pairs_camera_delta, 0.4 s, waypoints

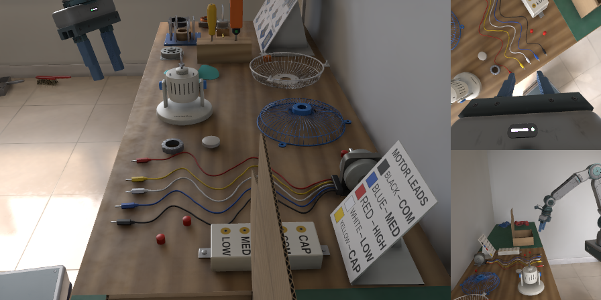R -222 -153 833, 28 89 36, -48 45 -75, 46. Camera 589, -1 -84 -54

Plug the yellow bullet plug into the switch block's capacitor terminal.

position x=+15 y=+47 z=+35 rotation rx=+2.5 ry=-19.9 rz=+7.4 grip=-16
